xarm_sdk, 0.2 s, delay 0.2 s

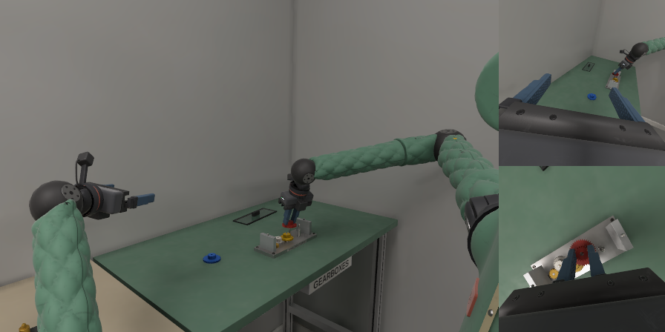R 635 -576 80, 30 -23 -93, -61 -79 0, 22. L 880 -59 284, 10 -98 -16, -99 -8 -12, 110. Base. Camera 272 560 502, 41 -89 -18, -91 -42 -1
right.set_servo_cartesian([635.4, -575.8, 79.9, -179.7, -22.2, -38.0])
right.set_gripper_position(173)
left.set_servo_cartesian([880.3, -59.2, 283.7, -143.3, -78.8, -121.5])
left.set_gripper_position(850)
base.move(0.0, 0.0, 0.0)

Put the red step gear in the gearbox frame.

right.set_servo_cartesian([634.1, -575.6, 72.4, -179.7, -22.2, -38.0])
right.set_gripper_position(0)
left.set_servo_cartesian([880.5, -59.1, 283.5, -143.2, -78.8, -121.6])
